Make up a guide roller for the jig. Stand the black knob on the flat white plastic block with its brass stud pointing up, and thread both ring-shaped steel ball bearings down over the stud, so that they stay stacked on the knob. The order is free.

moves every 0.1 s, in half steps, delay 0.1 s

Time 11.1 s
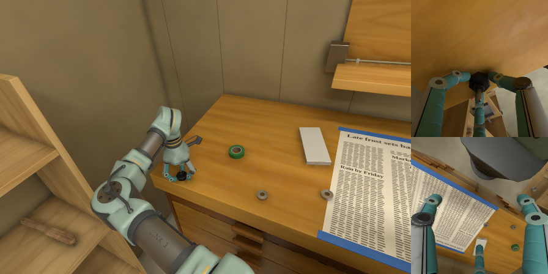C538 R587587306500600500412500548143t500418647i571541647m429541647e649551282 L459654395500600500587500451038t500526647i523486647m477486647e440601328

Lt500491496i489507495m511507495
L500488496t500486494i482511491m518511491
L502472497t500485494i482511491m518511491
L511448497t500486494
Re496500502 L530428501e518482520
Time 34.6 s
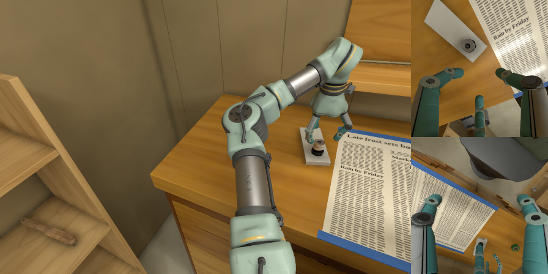C538 R587587306500600500412500548143t500418647i571541647m429541647e649551282 L574618392502600505588500452067t500542647i536479647m464479647e513580359

hold
hold
hold
hold
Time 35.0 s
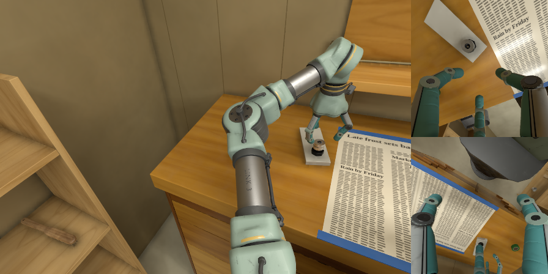C538 R587587306500600500412500548143t500418647i571541647m429541647e649551282 L574618392502600505588500452067t500542647i536479647m464479647e513580359

done
